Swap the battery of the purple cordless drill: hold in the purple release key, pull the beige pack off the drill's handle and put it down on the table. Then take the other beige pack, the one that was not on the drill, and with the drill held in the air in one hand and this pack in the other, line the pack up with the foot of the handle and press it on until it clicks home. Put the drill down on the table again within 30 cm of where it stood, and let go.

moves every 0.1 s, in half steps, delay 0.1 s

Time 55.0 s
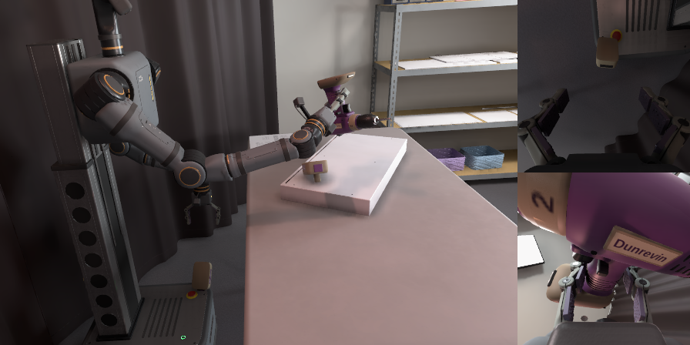C523 R561571561556462574451557566048e448604513 L433710612496599491400496507106e362614618

L480604464506516494500
L485584470501508496500
L489560475
L492534485
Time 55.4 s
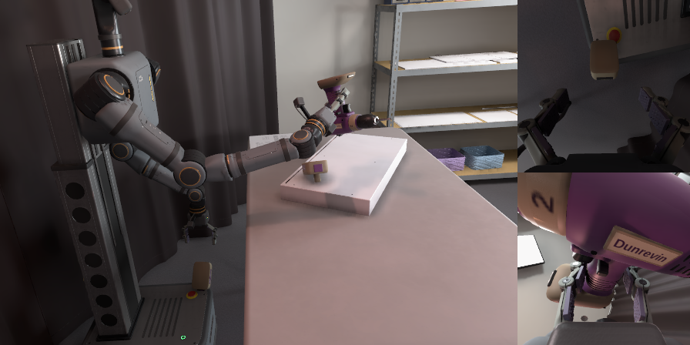C523 R561571561556462574451557566048e448604513 L429728607498600494402499517106e368617609

hold
L498500499
hold
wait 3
L502500501
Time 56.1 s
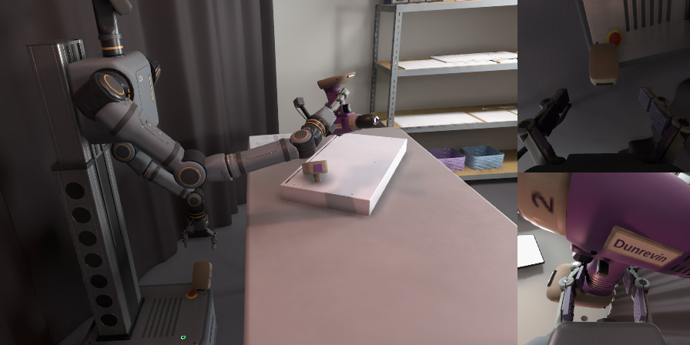C523 R561571561556462574451557566048e448604513 L429730605498600494402499517106e370618608

L504500501
hold
hold
hold
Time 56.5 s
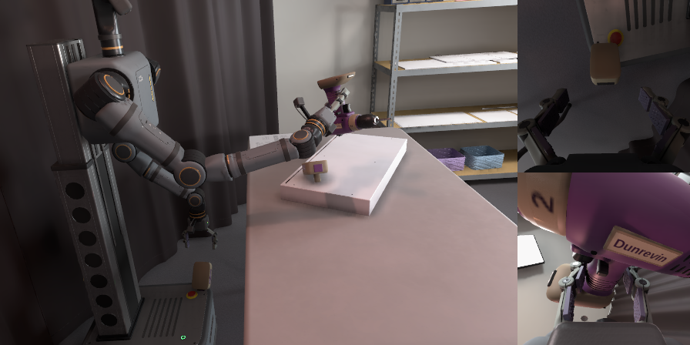C523 R561571561556462574451557566048e448604513 L429731605498600494402499517106e370618608

R496494501 L497500501
R496502501e504508499 L497510501e504512501
R496520501e504524499 L498526499e504528499
R496536501e504540499 L500542500e504544499
R496546499e504548499 L500550500e503554499
R498540499e504546499 L500546500e500552500
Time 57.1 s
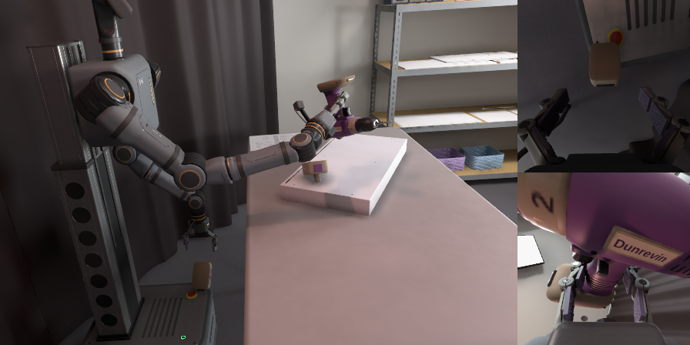C523 R561574561556462574451557566048e448607513 L429734605498600494402499517106e371622609

R496526501e503534499 L498530499e500536500
R496506501
hold
hold
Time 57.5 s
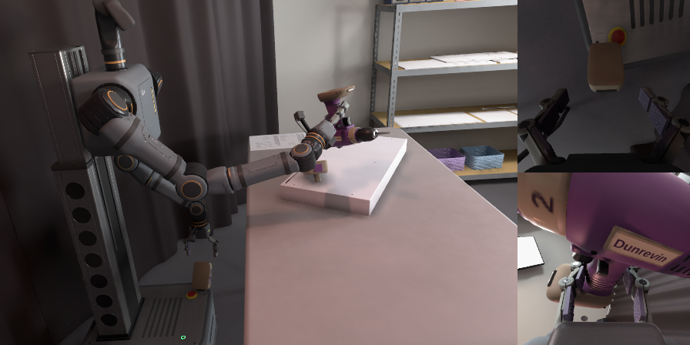C523 R561581561556462574451557566048e448614513 L429741605498600494402499517106e370628608

hold
L500500500
hold
L498506499500500500496
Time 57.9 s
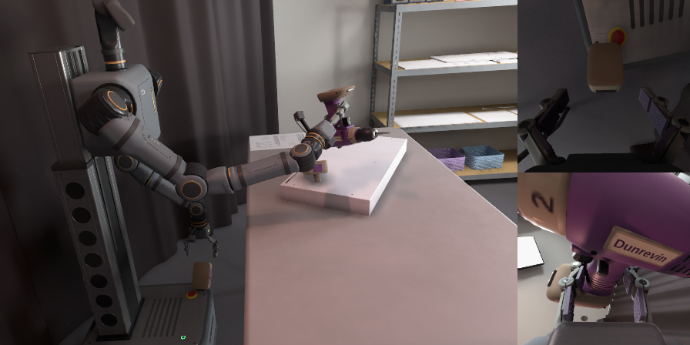C523 R561581561556462574451557566048e448614513 L429741605498600494402499517106e370628608

L496524494499498502500
L494546487
L495566484499496502500
L494574485
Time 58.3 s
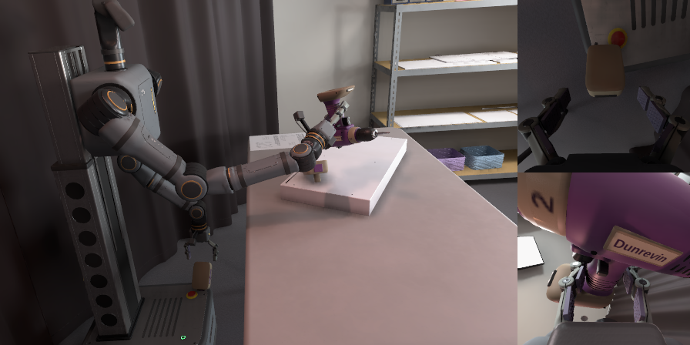C523 R561581561556462574451557566048e448614513 L429746604497600494401498516102e373629608

L495570490
L496562492498500499500
L497550495
L499538497
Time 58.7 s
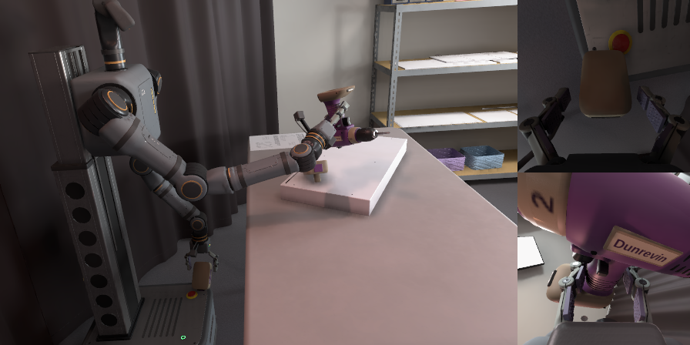C523 R561581561556462574451557566048e448614513 L428758603497600493401498515102e384632608

L498520499500500500500
hold
hold
L498498499
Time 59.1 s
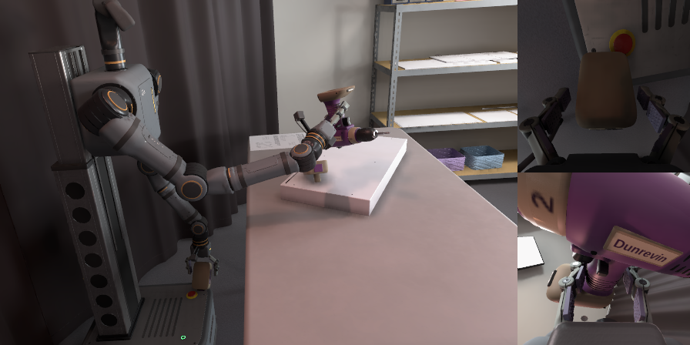C523 R561581561556462574451557566048e448614513 L428761602497600493401498516102e391633608

hold
L498498499500500500460
L498498499500500500460
L498498499500500500460
L498498499500500500460
L500498500500500500460
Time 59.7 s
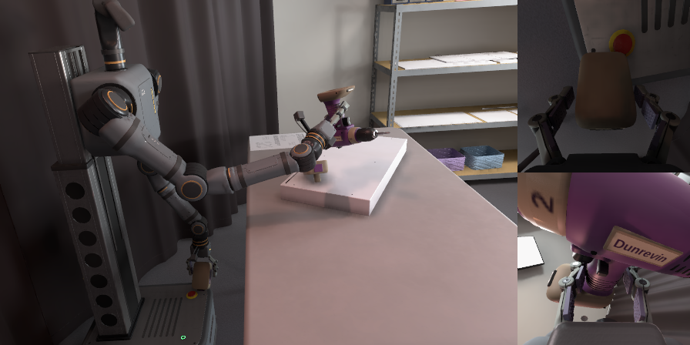C523 R561581561556462574451557566048e448614513 L428762602497600493401498516087e391633608

L500498500500500500460
L500498500500500500490
L500498500501500498490
L500498500501500498490
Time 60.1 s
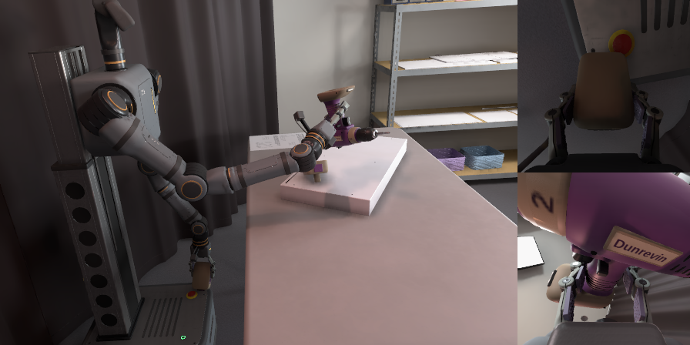C523 R561581561556462574451557566048e448614513 L428762602496600493401497516072e392633608

hold
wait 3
R496490501 L500496500
R496478501e504482499 L500484500e502486501
R496462501e504466499 L500468500e504468501
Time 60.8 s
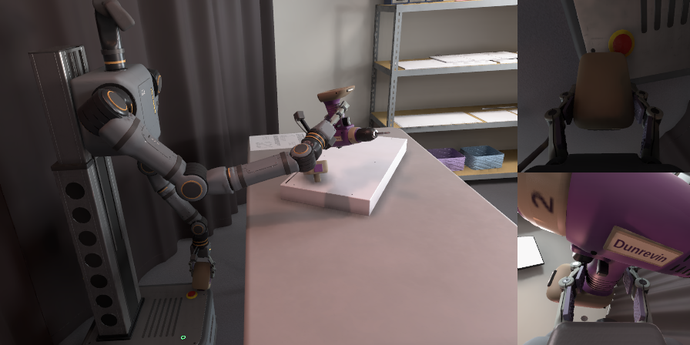C523 R561581561556462574451557566048e448614513 L428762602496600493401497516072e391633608

R496444501e504448499 L498450499e502452501
R496438501e504442499 L498440499e500446500
R496444501e504448499 L498446499e500452500
Re503466499 L498464499e506468502
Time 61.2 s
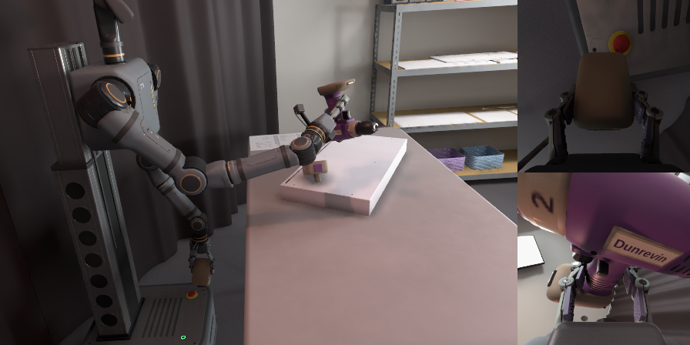C523 R561575561556462574451557566048e448608513 L428755602497600493401498516072e391627608

Le506486502
hold
hold
hold
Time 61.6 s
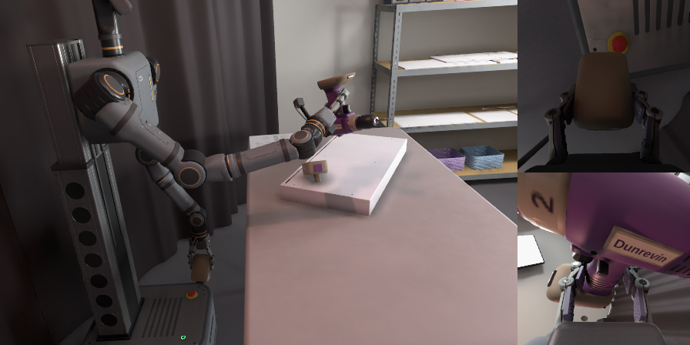C523 R561571561556462574451557566048e448604513 L428752602497600493401498516072e392623608

hold
L508468509
L517436518500498500500
L525396525498496499500
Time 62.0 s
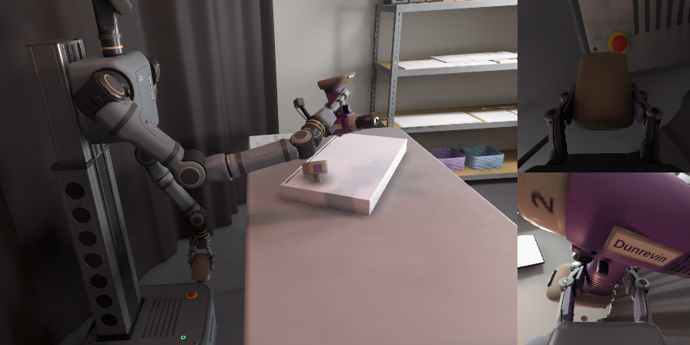C523 R561571561556462574451557566048e448604513 L429750603497600493401498516072e391623608

L529372526496496499500
L538354519490496497500
L546346507484494497500
L554344490477494494500
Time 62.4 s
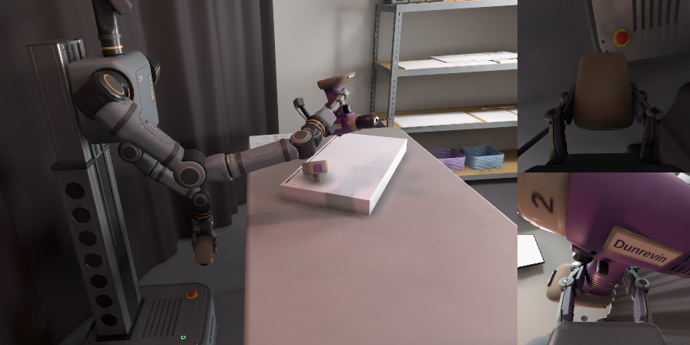C523 R561571561556462574451557566048e448604513 L434729607498600490401499513072e375620611

L557346474468496494500
L557348460463502492500
R494488500497500497500 L554350450458506493500
R491478501492500491500 L550350443456510492500
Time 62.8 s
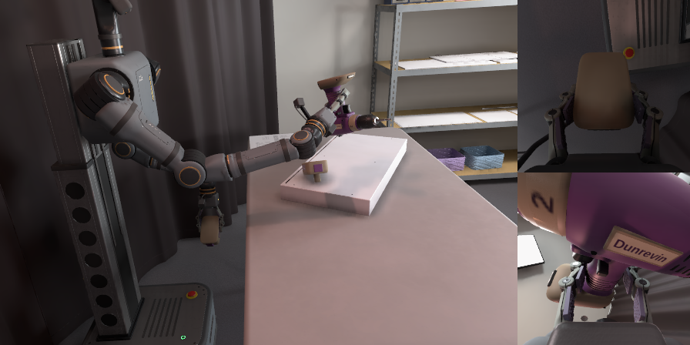C523 R561571561556462574451557566048e448604513 L443705603501597474401504511072e368617616

R487466502484500484500 L546348437454514491500
R482452505475498475500 L538346435453520491500
R480444504468498469500 L530344434450524492500
R477438505466498463500 L521342435448528491500
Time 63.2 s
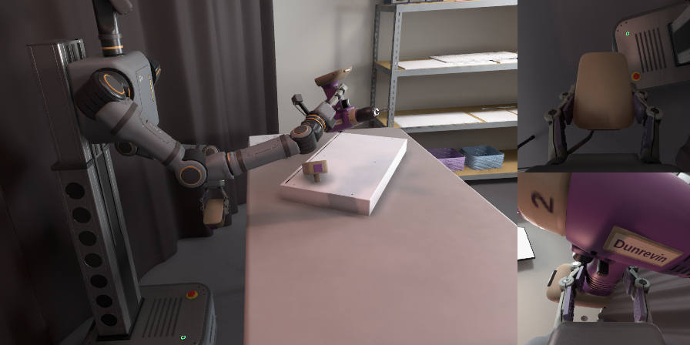C523 R559567561552464577456566561048e449603512 L451680593502587451402512517072e368617622

R475438505462498462500 L517338440447530493500
R474442502462498462500 L519336449447532495500
R475444500460498462500 L526338460446530499500
R475448498460500462500 L552352481448522506500
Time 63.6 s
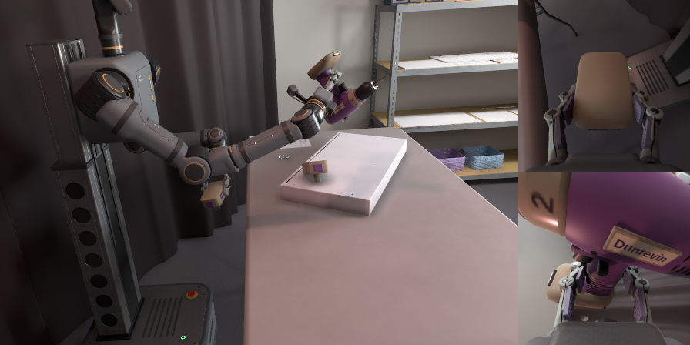C523 R556558562545471585471585544048e452600510 L454655584495570429407522529072e374617631

R478450497460500462500 L585374505450508511500
R478454495459502463500 L617404528458492518500
R480456491459502465500 L637432543468478521500
R479456487457504465500 L647454553474468523500
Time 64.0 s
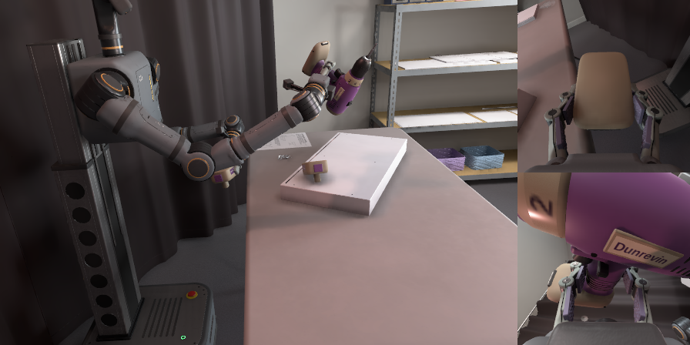C523 R553552562540482590489596524048e456597508 L468636585487548413406523527072e392617640

R480456485457504465500 L648466557477462524500
R481460481459504465500 L646472563478460522500
R483462480462504469500 L641480565479462520500
R486468479465504472500 L623498561479466518500
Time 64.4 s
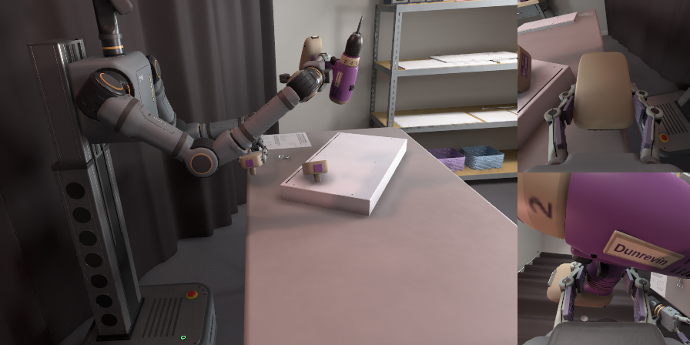C523 R551546559540496591508600501048e459593506 L493631594499534406401512506072e409615643

R487470481470504477500 L601518552482470515500
R489476484475504481500 L565538534489478509500
R490478486480504485500 L534552518496486505500
R491484489487502489500 L509556505499494502500
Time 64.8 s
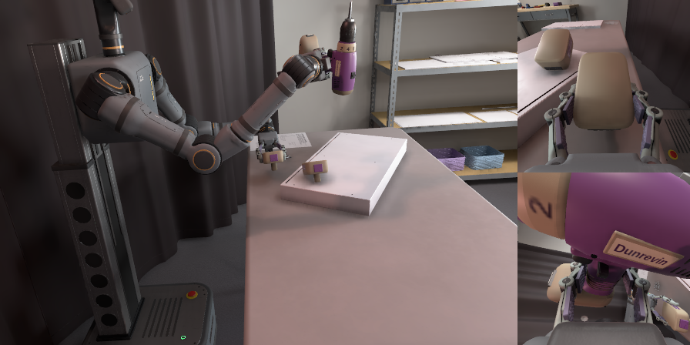C523 R550543557543506590520597484048e461590504 L509634603510525404401503490072e422612643

R494488494 L497552497
L491542495
L491530495
L493518496
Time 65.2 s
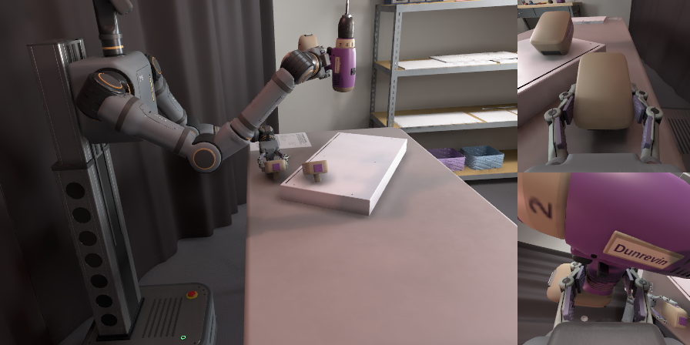C523 R549542556544508590522596480048e461589503 L509643603512525404401502488072e424612640

hold
hold
hold
hold
hold
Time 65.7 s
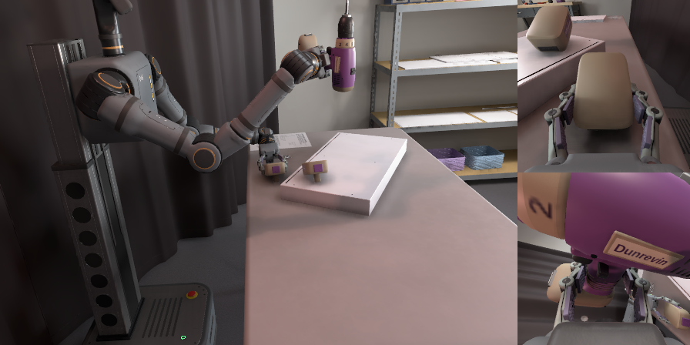C523 R549542556544508590522596481048e461589504 L509645602512525404401503488072e424612640

hold
hold
R495494496497500497500
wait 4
L496494499500500500500
hold
hold
hold
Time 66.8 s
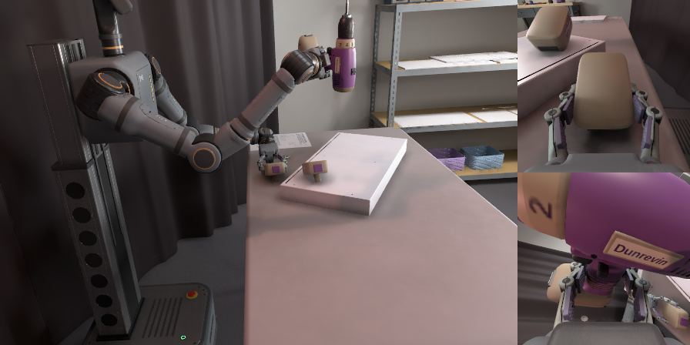C523 R549542556544509590522595480048e461589503 L509645602512525404401502488072e424612640

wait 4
L496496499500500500534
hold
hold
hold
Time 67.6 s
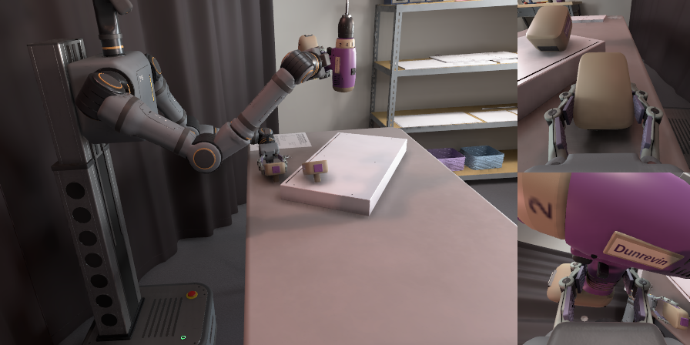C523 R549542556544509590522595480048e461589503 L509645602512525404401502488073e424612640

hold
hold
hold
hold
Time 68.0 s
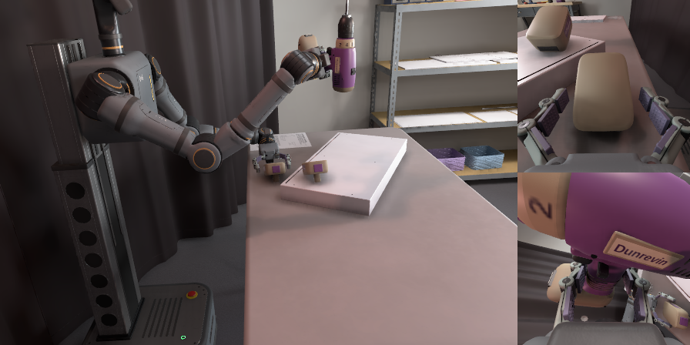C523 R549542556544509590522595480048e461589503 L509645602512525404401502488106e424612640

hold
hold
L497492503
L499472516
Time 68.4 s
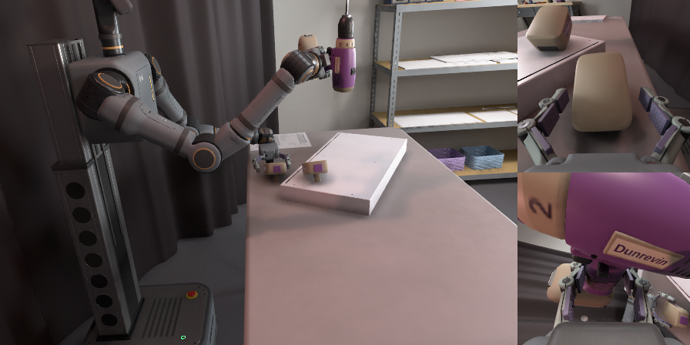C523 R549542556544509590522595480048e461589503 L509645602512525404401502488106e424612640

L501448530503500499500
L509416537506500500500
L524398531510502501500
L553400499522504503500
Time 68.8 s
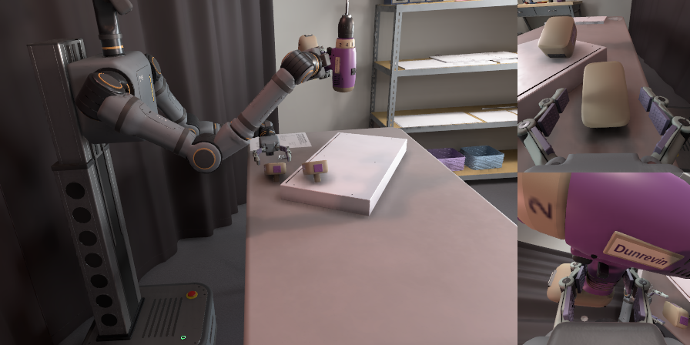C523 R549542556543509590522595480048e462589503 L510636607512527404401502488106e424611643

L581414464532506504500
L600430434540506507500
L605436419542504507500
L598434414544502506500
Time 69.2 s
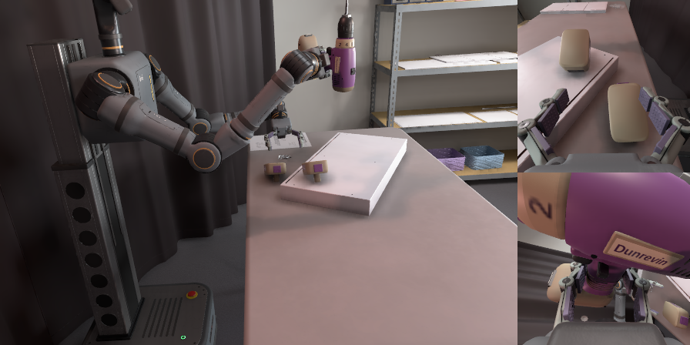C523 R549542556544509590522595480048e461589503 L523623602508543410400501492106e436605640

L585430414545500504500
L569432419541500503500
L552446425535498501500
L535476432525498500500
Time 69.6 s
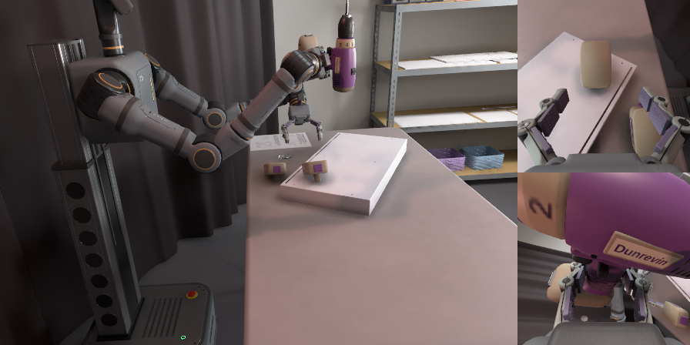C523 R549542556544509590522595480048e461589503 L538613588505563423400499493106e454595626

L519502441515498499500
L507512460
hold
hold
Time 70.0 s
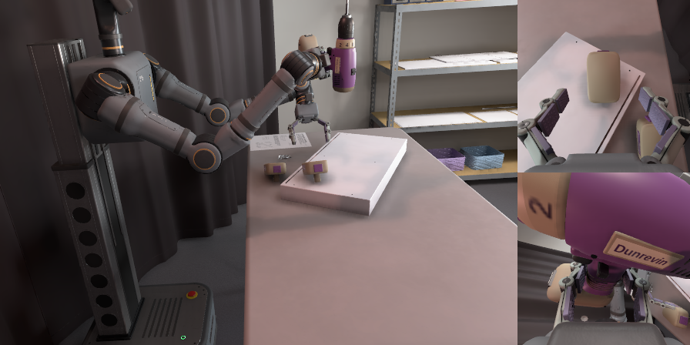C523 R549542555544509590522595480048e461589503 L542612579505570429400500492106e459590616

hold
hold
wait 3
L494494500
L492494499
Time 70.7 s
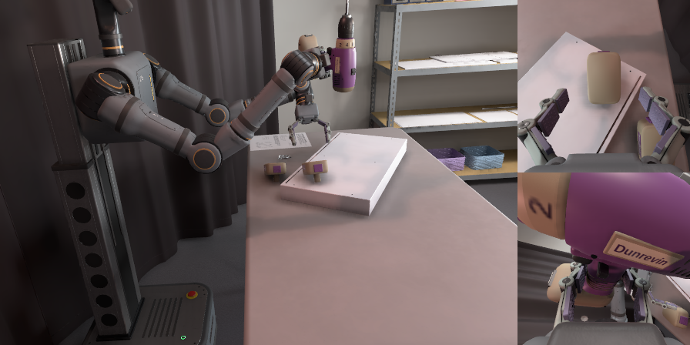C523 R549542555544509590522595480048e461589503 L542613579506570429400500492106e459590616

hold
hold
hold
L497500497500500500494
L499516483
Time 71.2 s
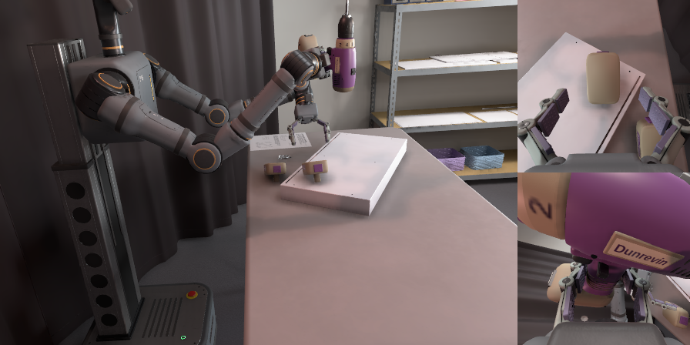C523 R549542555544509590522595480048e461589503 L542612579506570429400500492106e458591616

L501532465
L502550448
L503558440
L503556440
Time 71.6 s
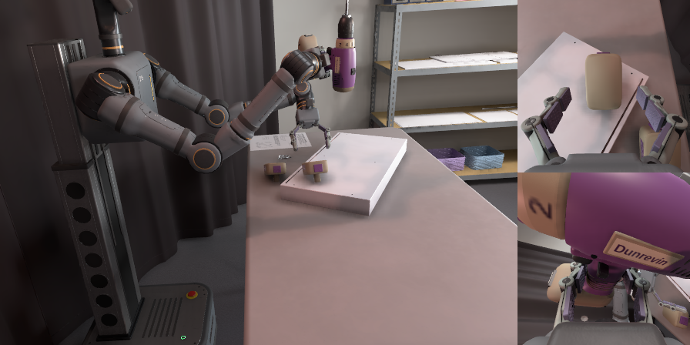C523 R549542555544509590522595480048e461589503 L543617574505570429400500492100e458591613

L501550446
L500538456
L497530465
L496516480
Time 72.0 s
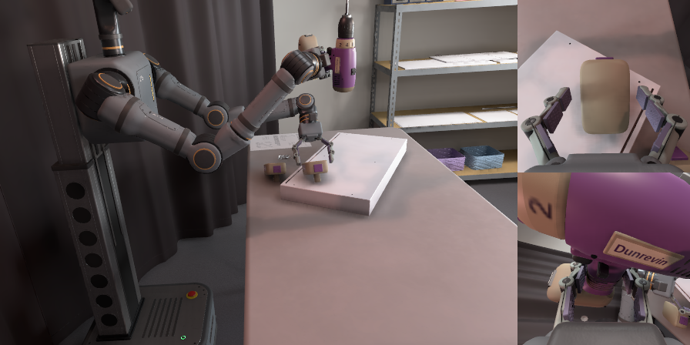C523 R549542555544509590522595480048e461589503 L544626565505570429400499492100e458590608

hold
hold
hold
hold
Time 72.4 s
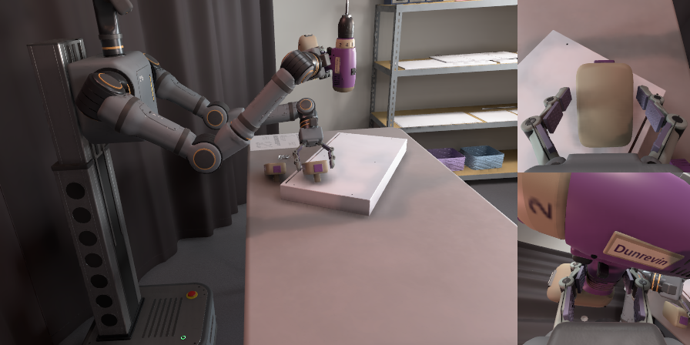C523 R549542555544509590522595480048e461589503 L544629562506570429400500492100e458590607

L496496499498502499460
L496496499498502499460
L496496501500500500460
L495496503500500500460
L493496502500500500460
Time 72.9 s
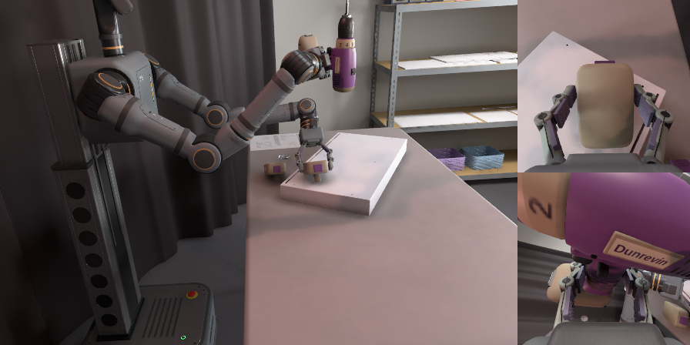C523 R549542555544509590522595480048e461589503 L544629562505570428400500493080e459590607

L494496500501500498460
L494496500501500498490
L494496500500500500490
L496496501500500500490
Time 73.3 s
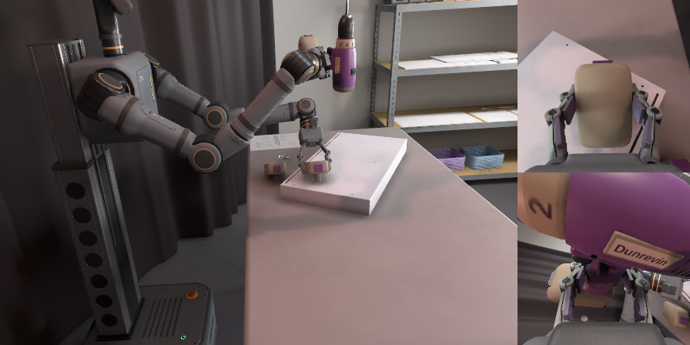C523 R549542555544509590522595480048e461589503 L544629562506570428400500493072e458590607

hold
hold
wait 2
L496464501
L497430501499502496500
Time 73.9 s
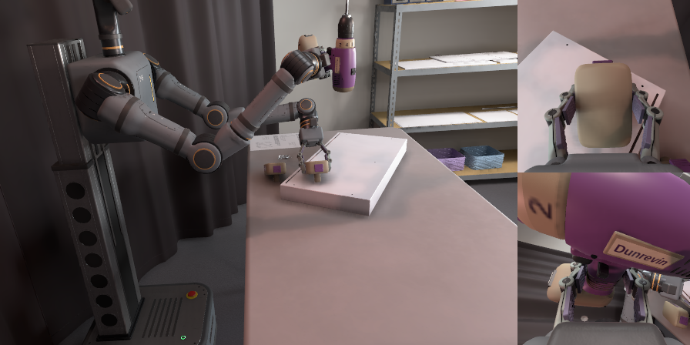C523 R549542555544509590522595480048e461589503 L544629562505570428400500493072e459590607

L498394508499512483500
L492378516500524466500
L490388524501536452500
L487408527502542444500
